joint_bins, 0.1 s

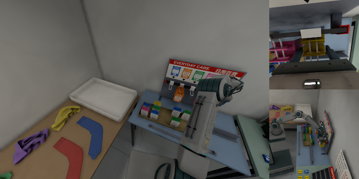R joints 15 57 -40 66 41 62 138, 622 -375 208, 13 -3 -99, -24 -97 0, 79. Torso joints 559. Base. Camera 5 166 816, 72 14 -68, 20 -98 0

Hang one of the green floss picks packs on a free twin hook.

127 122 127 133 126 129 127 183 128 128 128 128
